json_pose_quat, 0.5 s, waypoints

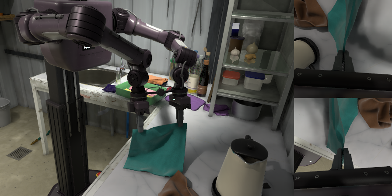R 418 -30 176, 21 -15 -97, 78 -57 25, 4. L 522 115 175, 21 -15 -97, -78 57 -25, 3. Camera 873 -668 676, -51 75 -42, 82 58 5
{"right": {"position": [0.418, -0.030, 0.176], "rotation": [0.114, 0.885, 0.448, 0.059], "gripper": 0.004}, "left": {"position": [0.522, 0.115, 0.175], "rotation": [0.060, -0.449, 0.884, -0.113], "gripper": 0.003}}

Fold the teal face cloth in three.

{"right": {"position": [0.461, -0.002, 0.209], "rotation": [0.132, 0.809, 0.565, 0.092], "gripper": 0.000}, "left": {"position": [0.523, 0.169, 0.209], "rotation": [0.092, -0.565, 0.810, -0.127], "gripper": 0.000}}
